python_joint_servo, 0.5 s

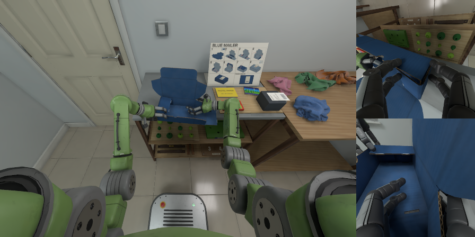R joints 11 22 22 55 102 -104 39, 657 -71 891, 30 89 -34, 95 -29 9, 44, tips 18 -28 146, 18 32 147, -18 31 147, -18 -29 145. L joints 6 -23 78 63 72 -117 -49, 552 114 913, 39 -50 -77, 15 86 -49, 58, tips 18 37 146, 18 -37 147, -18 -39 147, -18 37 146. Torso joints 622. Base. Camera 101 1 1462, 62 0 -79, 1 -100 0
right.servo_j([0.192, 0.386, 0.392, 0.965, 1.781, -1.820, 0.684])
right.gripper.move(0.044)
right.move_thumb(0.018, -0.028, 0.146)
right.move_index(0.018, 0.032, 0.147)
right.move_middle(-0.018, 0.031, 0.147)
right.move_ring(-0.018, -0.029, 0.145)
left.servo_j([0.112, -0.393, 1.369, 1.104, 1.261, -2.039, -0.859])
left.gripper.move(0.058)
left.move_thumb(0.018, 0.037, 0.146)
left.move_index(0.018, -0.037, 0.147)
left.move_middle(-0.018, -0.039, 0.147)
left.move_ring(-0.018, 0.037, 0.146)
torso.move(0.622)
base.move(0.000, 0.000, 0.000)

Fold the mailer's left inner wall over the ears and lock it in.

right.servo_j([0.188, 0.383, 0.368, 0.957, 1.747, -1.800, 0.629])
right.gripper.move(0.047)
right.move_thumb(0.018, -0.031, 0.147)
right.move_index(0.018, 0.031, 0.147)
right.move_middle(-0.018, 0.032, 0.147)
right.move_ring(-0.018, -0.036, 0.148)
left.servo_j([0.064, -0.310, 1.392, 0.998, 1.219, -2.134, -0.777])
left.gripper.move(0.059)
left.move_index(0.018, -0.038, 0.147)
left.move_middle(-0.018, -0.036, 0.146)
left.move_ring(-0.018, 0.038, 0.146)
torso.move(0.620)
